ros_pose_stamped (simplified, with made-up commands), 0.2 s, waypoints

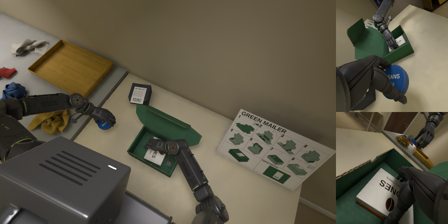R 356 69 35, -9 7 -99, -7 99 7, 81, tips -4 -18 96, 18 108 92, 3 94 100, -12 93 99, -25 103 73. L 341 361 135, 0 -2 -100, -33 94 -1, 73, tips 13 7 104, 18 -77 105, 3 -79 105, -10 -76 102, -24 -73 92. Base. Camera 141 -112 1036, 41 22 -89, 48 -88 1
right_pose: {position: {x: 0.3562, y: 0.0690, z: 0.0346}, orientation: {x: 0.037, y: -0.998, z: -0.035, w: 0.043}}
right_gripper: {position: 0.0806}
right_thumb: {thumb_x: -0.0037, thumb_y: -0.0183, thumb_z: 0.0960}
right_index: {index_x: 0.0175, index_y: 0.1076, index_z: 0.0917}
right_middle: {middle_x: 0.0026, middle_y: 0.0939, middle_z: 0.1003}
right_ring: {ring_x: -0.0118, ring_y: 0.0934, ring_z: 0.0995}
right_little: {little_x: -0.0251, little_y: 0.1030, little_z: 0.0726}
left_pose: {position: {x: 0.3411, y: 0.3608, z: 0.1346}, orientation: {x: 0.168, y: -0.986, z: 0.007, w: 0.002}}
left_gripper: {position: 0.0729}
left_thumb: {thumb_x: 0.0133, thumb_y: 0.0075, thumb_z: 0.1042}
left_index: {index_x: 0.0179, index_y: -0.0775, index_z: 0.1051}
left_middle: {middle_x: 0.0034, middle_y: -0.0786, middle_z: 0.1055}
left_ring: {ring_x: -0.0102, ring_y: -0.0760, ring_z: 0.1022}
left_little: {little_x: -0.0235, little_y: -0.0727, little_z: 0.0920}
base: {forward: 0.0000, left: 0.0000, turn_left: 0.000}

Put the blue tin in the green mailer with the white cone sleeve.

right_pose: {position: {x: 0.3565, y: 0.0691, z: 0.0759}, orientation: {x: 0.037, y: -0.998, z: -0.035, w: 0.043}}
right_gripper: {position: 0.0803}
right_thumb: {thumb_x: -0.0037, thumb_y: -0.0243, thumb_z: 0.0920}
right_index: {index_x: 0.0175, index_y: 0.1094, index_z: 0.0897}
right_middle: {middle_x: 0.0026, middle_y: 0.1019, middle_z: 0.0953}
right_ring: {ring_x: -0.0118, ring_y: 0.0994, ring_z: 0.0975}
right_little: {little_x: -0.0261, little_y: 0.1060, little_z: 0.0686}
left_pose: {position: {x: 0.3446, y: 0.2966, z: 0.1298}, orientation: {x: 0.129, y: -0.992, z: 0.011, w: 0.000}}
left_gripper: {position: 0.0579}
left_thumb: {thumb_x: 0.0130, thumb_y: -0.0110, thumb_z: 0.1074}
left_index: {index_x: 0.0170, index_y: -0.0647, index_z: 0.1052}
left_middle: {middle_x: 0.0031, middle_y: -0.0709, middle_z: 0.1046}
left_ring: {ring_x: -0.0100, ring_y: -0.0750, ring_z: 0.1022}
left_little: {little_x: -0.0236, little_y: -0.0726, little_z: 0.0921}
base: {forward: -0.0001, left: 0.0000, turn_left: 0.000}
